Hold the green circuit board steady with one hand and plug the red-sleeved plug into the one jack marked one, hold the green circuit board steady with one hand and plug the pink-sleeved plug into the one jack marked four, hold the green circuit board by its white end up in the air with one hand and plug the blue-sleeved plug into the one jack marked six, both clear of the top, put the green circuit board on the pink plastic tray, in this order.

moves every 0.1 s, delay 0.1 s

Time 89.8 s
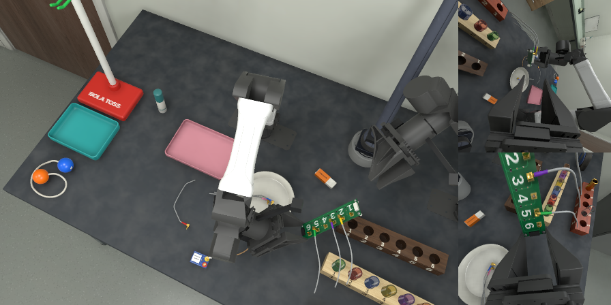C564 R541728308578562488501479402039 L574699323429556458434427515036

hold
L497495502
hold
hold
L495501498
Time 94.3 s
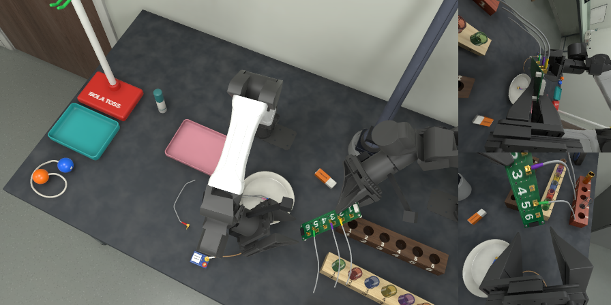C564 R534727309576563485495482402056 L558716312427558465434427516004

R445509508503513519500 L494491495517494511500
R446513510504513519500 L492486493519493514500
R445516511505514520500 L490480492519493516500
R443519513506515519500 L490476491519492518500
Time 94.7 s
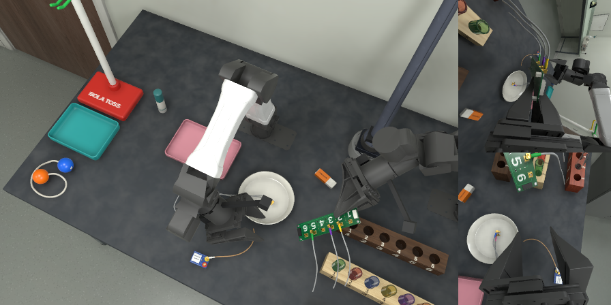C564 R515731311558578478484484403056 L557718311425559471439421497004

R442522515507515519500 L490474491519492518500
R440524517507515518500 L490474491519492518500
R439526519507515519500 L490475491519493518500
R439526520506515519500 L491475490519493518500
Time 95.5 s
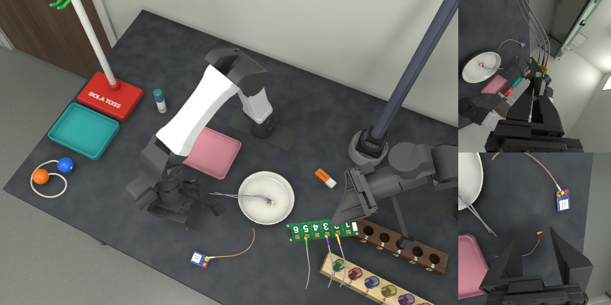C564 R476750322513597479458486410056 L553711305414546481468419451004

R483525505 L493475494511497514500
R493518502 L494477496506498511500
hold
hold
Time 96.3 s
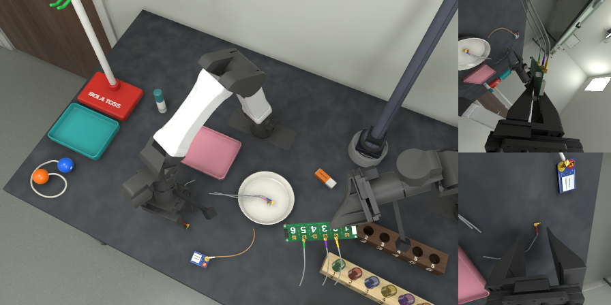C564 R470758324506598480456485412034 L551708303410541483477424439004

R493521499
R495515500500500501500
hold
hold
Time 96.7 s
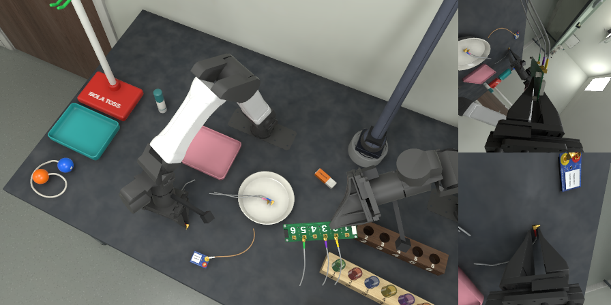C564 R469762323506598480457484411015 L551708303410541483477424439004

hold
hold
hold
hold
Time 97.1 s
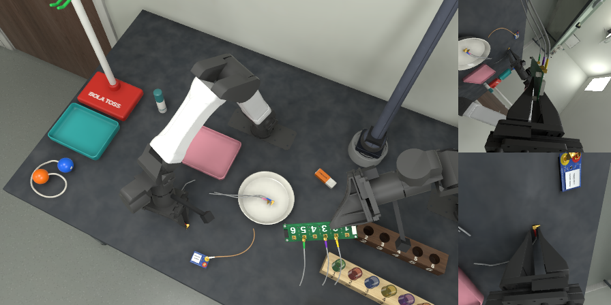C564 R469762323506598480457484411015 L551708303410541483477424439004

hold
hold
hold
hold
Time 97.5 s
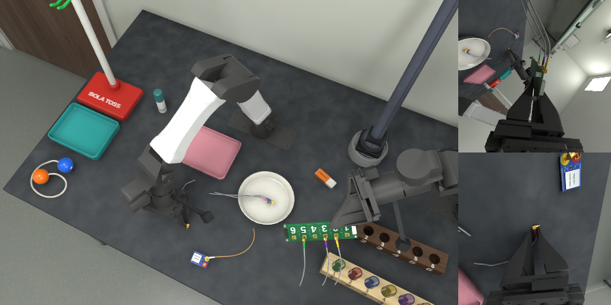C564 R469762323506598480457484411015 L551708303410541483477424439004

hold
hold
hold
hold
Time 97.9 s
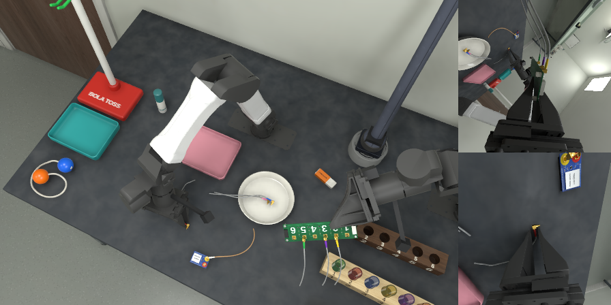C564 R469762323506598480457484411015 L551708303410540483477424439004

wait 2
R499511504502502500500
R498509504502504499500
R497508503501505499500
R497506503501505499500
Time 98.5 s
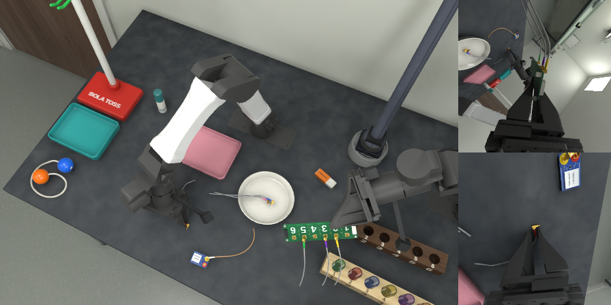C564 R469762323506598479455484412015 L551708303410540483477424439004

R497506503
R497506503502503500500
R498506503
hold
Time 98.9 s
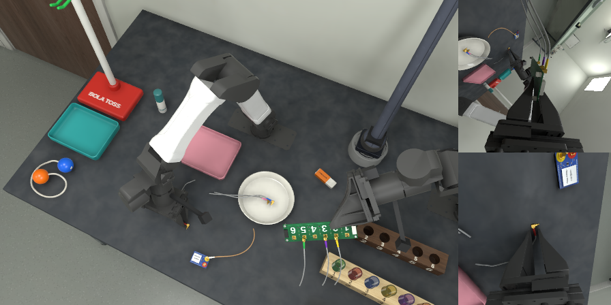C564 R468762323506598479452485414015 L551708303410540483477424439004

R498506503501501500485
R498508503
R498509502
hold
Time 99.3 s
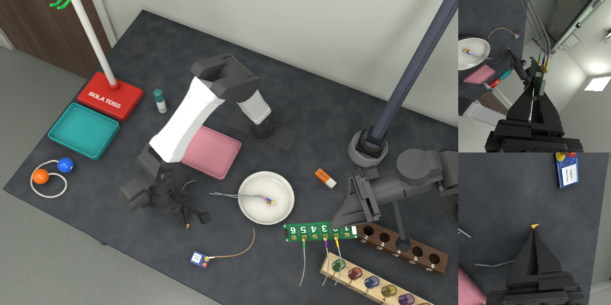C564 R468762323506598479452484414003 L551708303410540483477424439004

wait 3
R499503502
R499497502
R500488501500501500500
R502478500500500501500 L496483498501500506500
R503469497498500503500 L493482496504499507500
R504464494496500505500 L489480494508497508500
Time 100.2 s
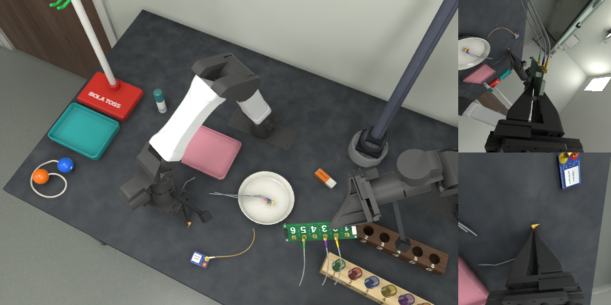C564 R470760324508598480452486413003 L551708303410540483478424439004

R510463491494498506500 L483480491513494509500
R516464490494497507500 L479483488518493510500
R521465489493497508500 L478486486520492510500
R526468491493497509500 L478488485521492510500
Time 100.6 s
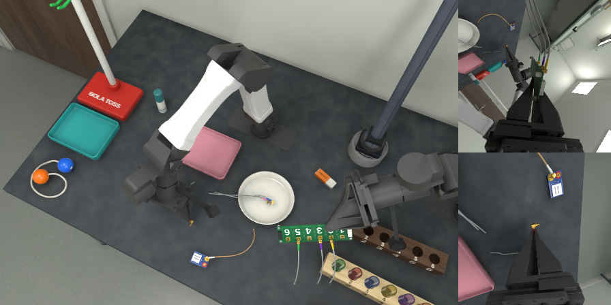C564 R473749321502597475455478413003 L547704300408536483487434426004

R532473494494496509500 L478487485521492510500
R535478495494495509500 L477486484522493510500
R536481494494495509500 L478486484522493510500
R536484494493495510500 L478486483521492510500
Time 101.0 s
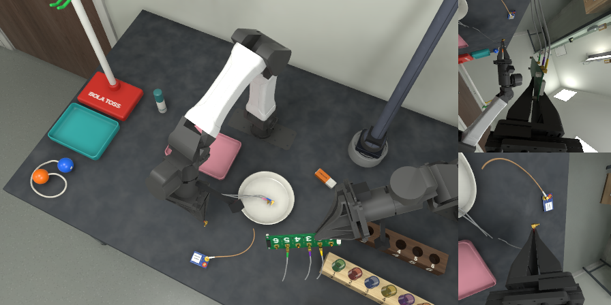C564 R484740318494594467463467413003 L541703296407534484499456410004

R537488494493494511500 L479487483521492510500
R538492496494494511500 L480488482521492510500
R537496497494494511500 L482489482521492510500
R536499497494494511500 L483490481522492510500
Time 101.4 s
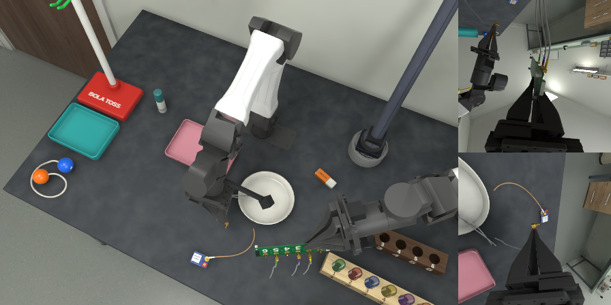C564 R496736316485590460474457413003 L535702291407531483511480403004

R535502497494494512500 L484490481522493510500
R534503496494495512500 L485491480521493510500
R533504495494496512500 L486491480521493510500
R531504495493496512500 L487492480521492509500
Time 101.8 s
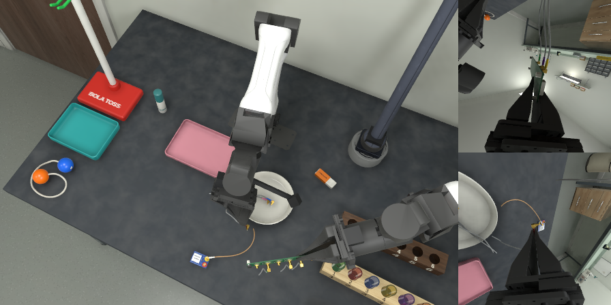C564 R508737315477585453487449415003 L531702285406529482521508403004

R529504495492497512500 L489493481521492509500
R528504495492498512500 L490493481521493510500
R527503494491499511500 L492493481521493510500
R525502493490499511500 L493494481521493510500
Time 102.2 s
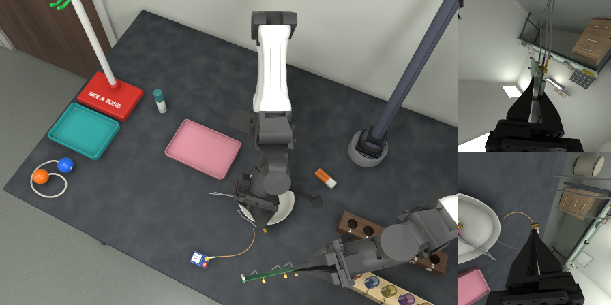C564 R518738313467577446498442419003 L529702280406527481528535411004

R524500492489500510500 L494495482521493509500
R524497492488501509500 L495495482521493509500
R523495492488501508500 L496495483522493509500
R522495493488502507500 L498495484522493510500
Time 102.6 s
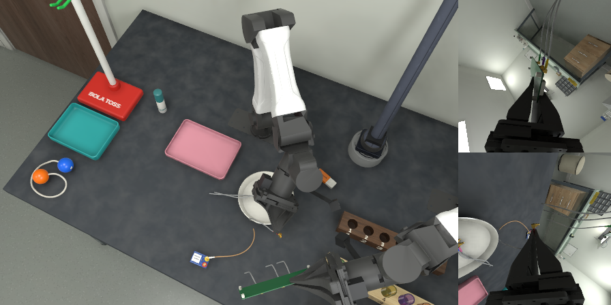C564 R527737310459565436506432427003 L528704274406526479533559426004

R521496495488502506500 L499495485522493510500
R522495496488502506500 L501497487521493509500
R521492496487502505500 L503502490522494508500
R521489496486503504500 L505507492523494507500
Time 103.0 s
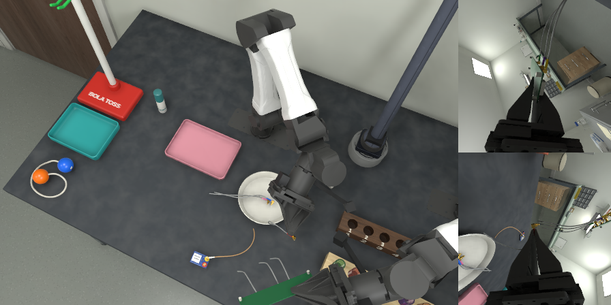C564 R534735308454553428510423437003 L528702270405522477531578446004

R520488497486503502500 L506509494524495506500
R519487498486503501500 L508510496523495506500
R518487500487503501500 L509508499523495507500
R518487502486503500500 L511507503524495507500
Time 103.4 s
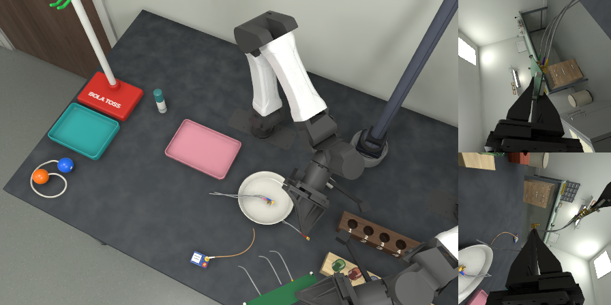C564 R541729306451539422510414450003 L530704268405523477529591472004

R518486503486503500500 L513503509524496507500
R518485503486503499500 L515497514523497508500
R516484501486502498500 L517490520521498509500
R515483499487502498500 L519487525521499510500
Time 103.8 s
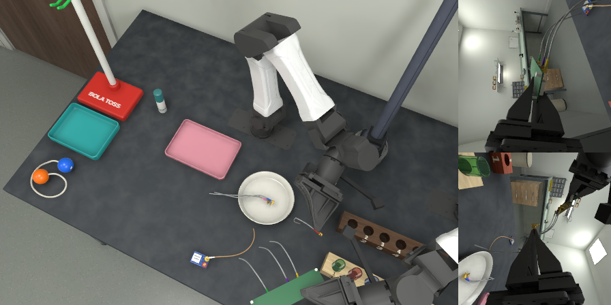C564 R547724307448526419509407464003 L534710271406525479526597502004

R512482496488502498500 L521487531521500510500
R508483494490502498500 L521489536522501509500
R504486492 L518490535518502508500
R502489492 L514491531514503506500
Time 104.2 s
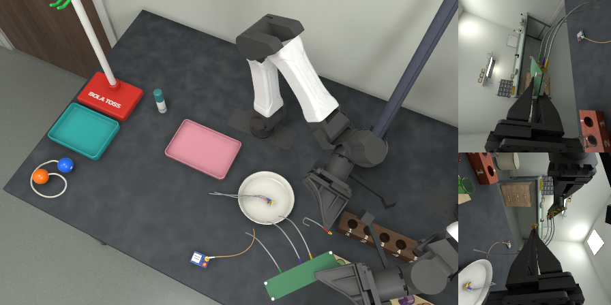C564 R550718305447517417505403477003 L541708281404522484518595527004

R501493494498501500500 L509491520
hold
hold
L501492505500501503500
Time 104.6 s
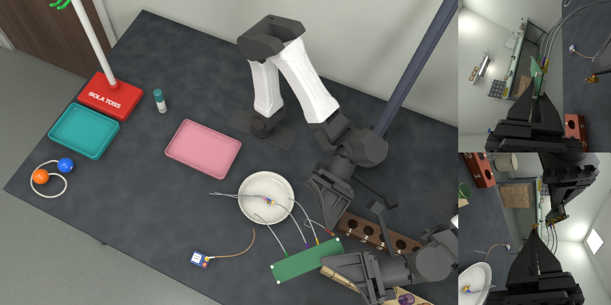C564 R551717304447516417505403478003 L544708286403522488516592536004

hold
hold
hold
hold
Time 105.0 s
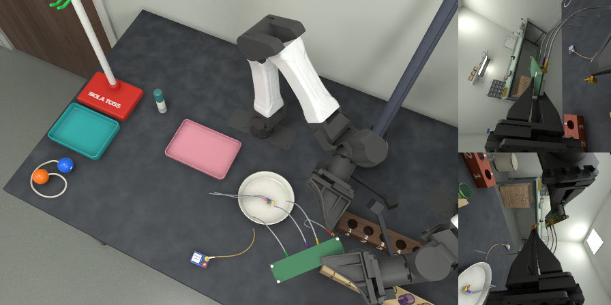C564 R551717304447516417505403478003 L544708287403522488516592536004

hold
hold
hold
R496487491498501499500
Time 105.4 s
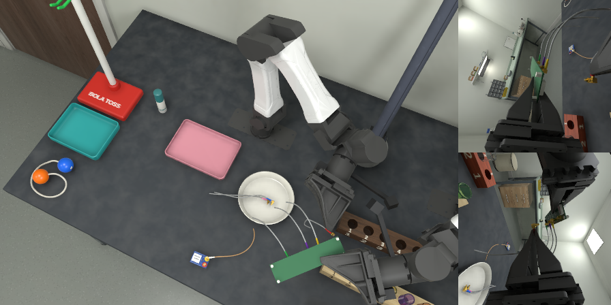C564 R551717304447516417505403478003 L544708287403522488516592536004

R492479486497500498500
R489474483496500497500
R488472484496499496500
R491475488
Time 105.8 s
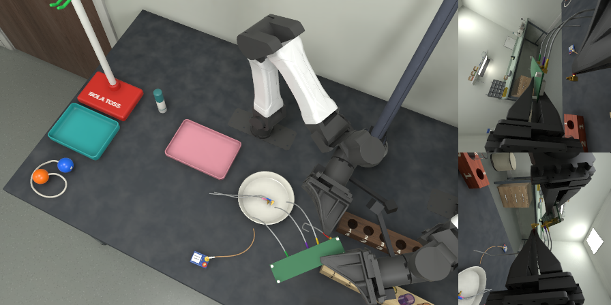C564 R548713301447516417504402479003 L544708287403522488516592536004

hold
hold
hold
hold
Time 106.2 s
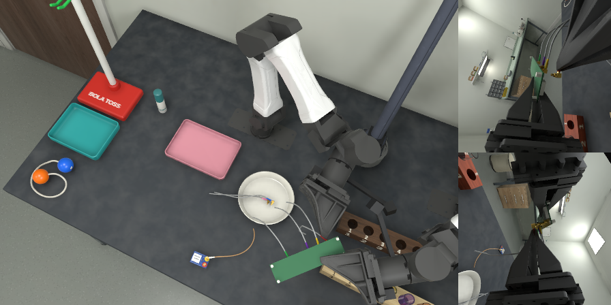C564 R546710299448516416503402479003 L544708287403522488516592536004

hold
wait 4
R500489496
R500488495497499498500
R500488494496499498500
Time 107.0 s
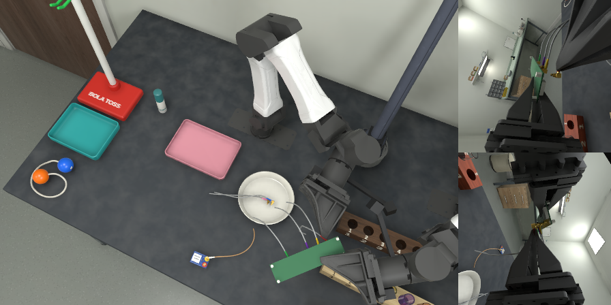C564 R546710299448516416503402479003 L544708287403522488516592536004

R501488494496498499500
hold
hold
hold
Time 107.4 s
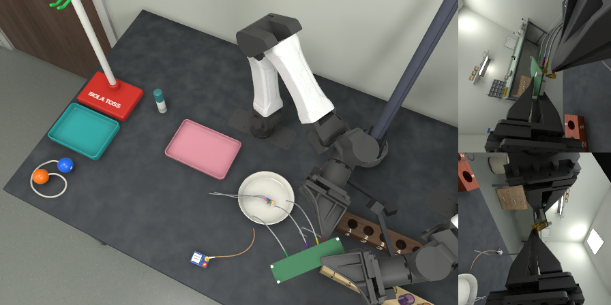C564 R546708297449515415504402481003 L544708286403521488515592536004

hold
hold
hold
hold
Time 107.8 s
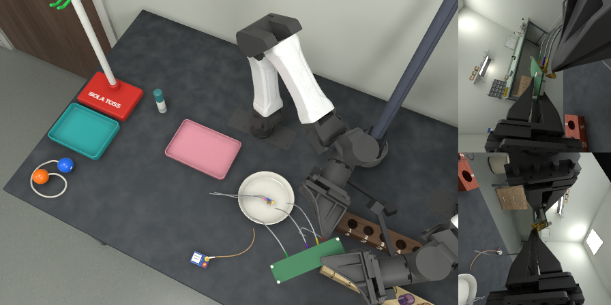C564 R546708297449514415504402481003 L544708286403521488515592536004

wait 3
R499477497491501493500 L503513507502502497500
R498464497486503489500 L504530509504503491500
R498461497485503489500 L504532510504503491500
L504532509504503491500
hold
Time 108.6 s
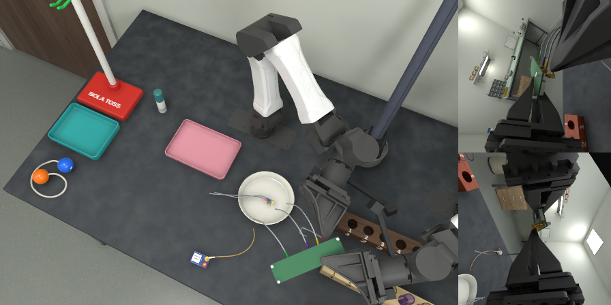C564 R546708297449514415503402481003 L544708286403522488516592536004

hold
R496446497479504485500 L507546515505505486500
R494431497473505480500 L510560520506507481500
R492416499467506476500 L513574526507509476500
R489400500461507472500 L516587531509511472500
R486385503455508467500 L521599538511513467500
R482371506449509462500 L526611545512515463500
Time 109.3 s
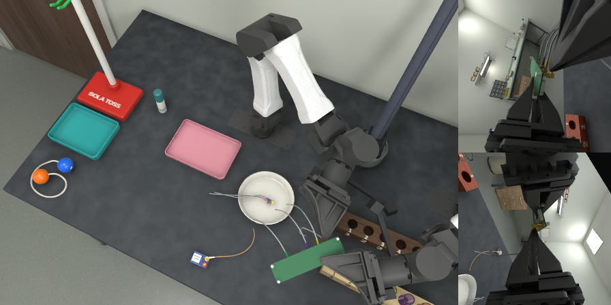C564 R546707297448514416502402482003 L544709287403522488517592534004

R478357510443510458500 L532622551514517458500
R474344514437511454500 L538635559517519454500
R470332519432511449500 L545646566520521449500
R468324524428511446500 L551655572522522445500
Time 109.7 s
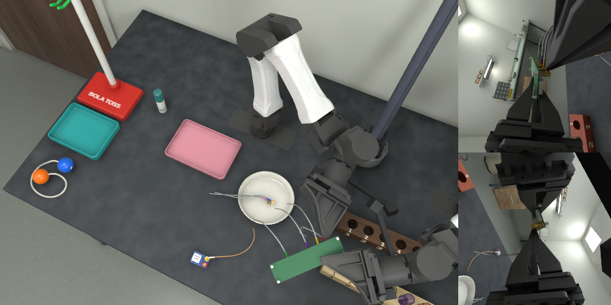C564 R545705297446513417501401485003 L544709287403523488519594529004

R468323525427510445500 L552657573524522445500
R470327524428510446500 L552655573
R474340519434508450500 L547646567523519449500
R478354514440507454500 L542637560521517453500
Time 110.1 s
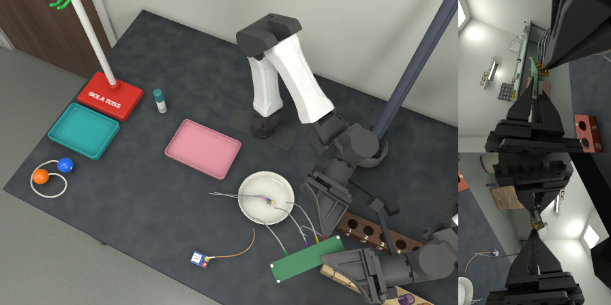C564 R544703298445511417501401486003 L543709287403523488519595526004

R483368510446506458500 L536627552519516456500
R487382507451505462500 L530617545516514460500
R490397503457504466500 L524604539514512464500
R493412500463503470500 L520594533512510468500
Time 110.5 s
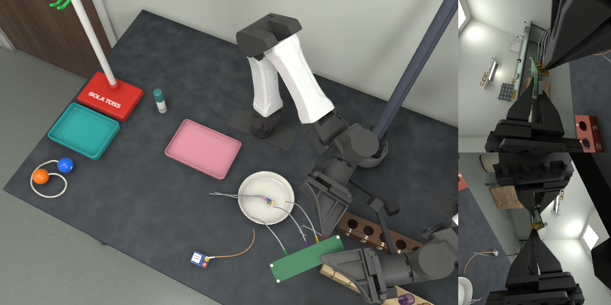C564 R545704297446510417502401486003 L543707287403521488517595525004

R496427499469503474500 L516581527509509472500
R498441497475502478500 L512567521507507477500
R499455497481501483500 L509552515504505482500
R500468496486500487500 L506537510502504486500
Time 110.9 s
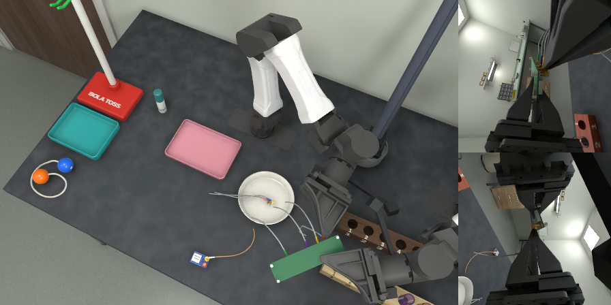C564 R545705297446511416503401485003 L543707287403521488517595525004

R501482497492500491500 L504522505500502491500
R503495499497499495500 L502505500498501496500
R503508500503498500500 L501489496496499501500
R502519502507498503500 L500474493495498506500
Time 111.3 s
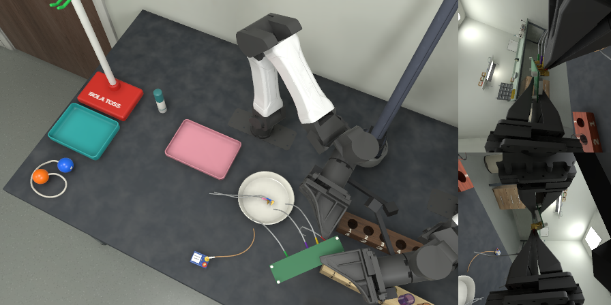C564 R546706297448512416504401483003 L544708286403522487518595524004

R502520502508498504500 L499471494494499507500
R501518502 L499472495
R500509501504499501500 L499479497496499505500
R499502499501500499500 L499486498497500502500
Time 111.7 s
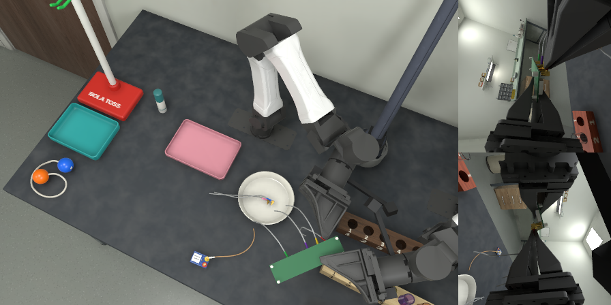C564 R546707297449513415504402482003 L544708286403522486519596523004

R501500500500500499500 L499488499498500502500
R501500500
hold
hold
R501498499499500500510 L500488498
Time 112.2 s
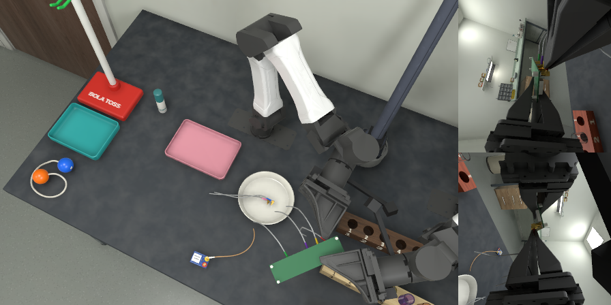C564 R546707297448514416503402482003 L544708286404523487520595522004

R500496499499500499507
hold
R501497499499500499500
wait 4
R503497504
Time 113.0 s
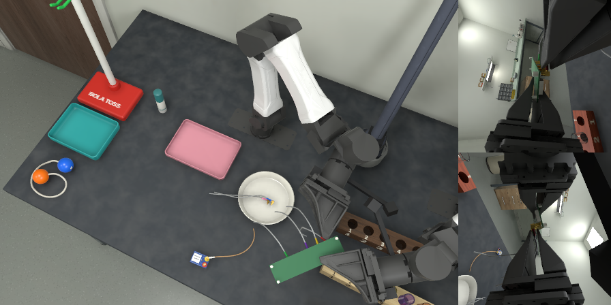C564 R546707297448513416503402483010 L544708286404523487520595522004

R506499509499499500500
R511506518500497500500
R515516525503495500500 L499487498497500503500
R516530525508492500500 L499483494494499503500
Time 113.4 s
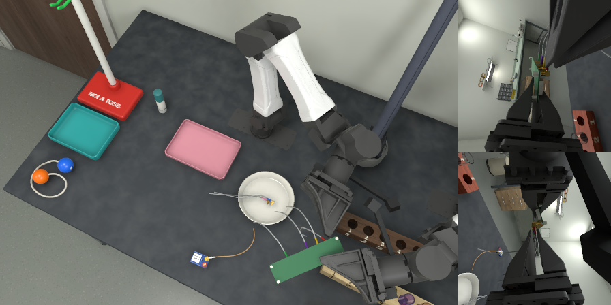C564 R549708300450513414503401483010 L544708286404523487520596522004

R515539520513489499500 L499477489490497504500
R510543514517489498500 L499471484484496505500
R507542510520489497500 L500467481480494505500
R502540510521491496500 L501463480477494505500
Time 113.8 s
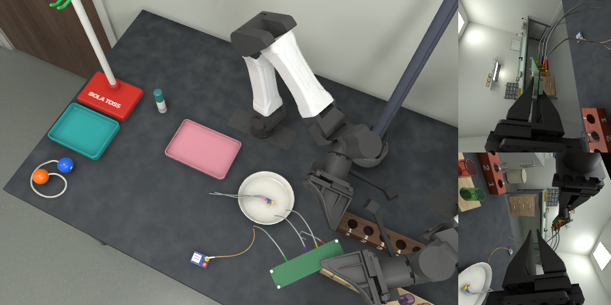C564 R554720306461526412505405469010 L543705283404520482518598513004

R496535509522493495500 L502461481475494505500
R491529509522496494500 L502461483474494504500
R489524509521498493500 L503463486474494502500
R486520510520500492500 L504465489475494501500
